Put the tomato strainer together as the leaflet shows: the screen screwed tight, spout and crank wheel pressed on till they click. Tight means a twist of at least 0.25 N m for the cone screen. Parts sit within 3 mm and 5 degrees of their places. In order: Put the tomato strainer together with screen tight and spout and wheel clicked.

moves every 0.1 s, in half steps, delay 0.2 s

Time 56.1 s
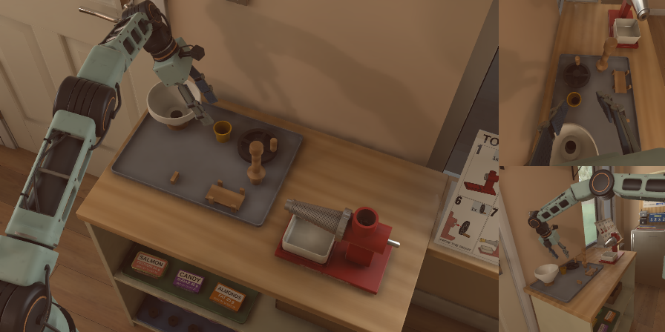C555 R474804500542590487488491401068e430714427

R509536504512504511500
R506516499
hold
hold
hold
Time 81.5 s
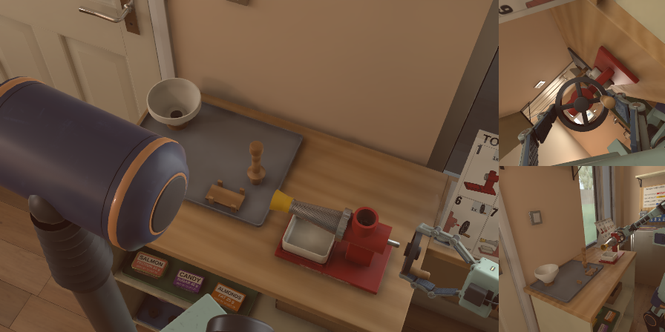C555 R587802401420513558481587454107e584746315

R484498509
R485498507
R487498505
R487500505
R491500503
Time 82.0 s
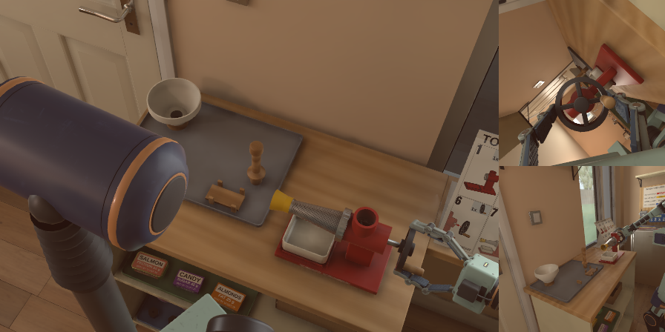C555 R584802403420514558481587454107e585744314

hold
hold
R491500503
R483500507
R479500510
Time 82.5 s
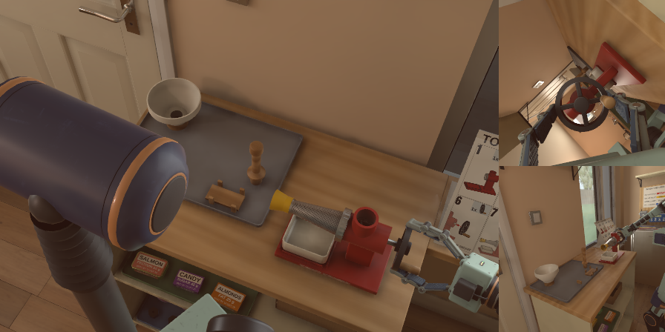C555 R582802404420514558481587454107e585743313

R480500508
R480500508
R480500508
R483500507
R483500507
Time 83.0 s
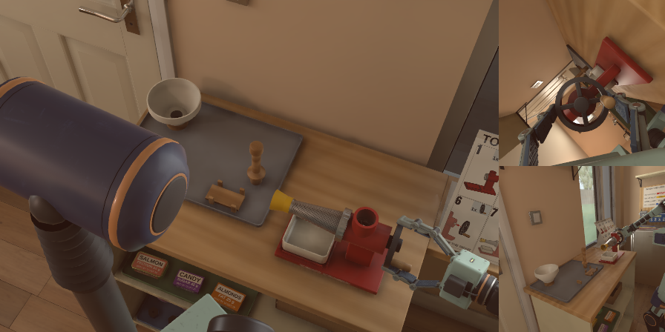C555 R578802406420514559482587454107e585741311

hold
hold
R492500504
R499500502
R506500499
R511500495
